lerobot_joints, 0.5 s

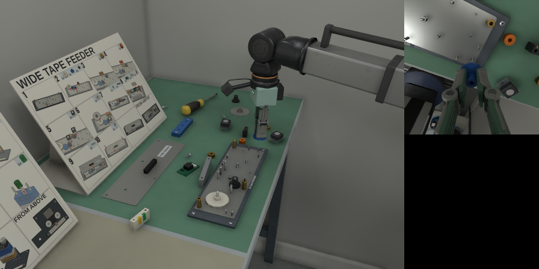R joints 15 95 110 145 0 -95 -41, 737 -186 79, 0 -1 -100, 43 -90 0, 13. Torso joints 580. Base. Camera 578 673 561, 30 -81 -50, -94 -35 0
{"j1.pos": 15.0, "j2.pos": 94.5, "j3.pos": 110.2, "j4.pos": 144.5, "j5.pos": -0.4, "j6.pos": -94.7, "j7.pos": -40.7, "grip.pos": 14, "t1.pos": 580.4, "forward.pos": 0.0, "left.pos": 0.0, "turn_left.pos": 0.0}

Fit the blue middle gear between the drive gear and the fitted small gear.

{"j1.pos": 4.2, "j2.pos": 94.6, "j3.pos": 106.8, "j4.pos": 139.9, "j5.pos": -0.3, "j6.pos": -94.9, "j7.pos": -46.2, "grip.pos": 9, "t1.pos": 580.4, "forward.pos": 0.0, "left.pos": 0.0, "turn_left.pos": 0.0}
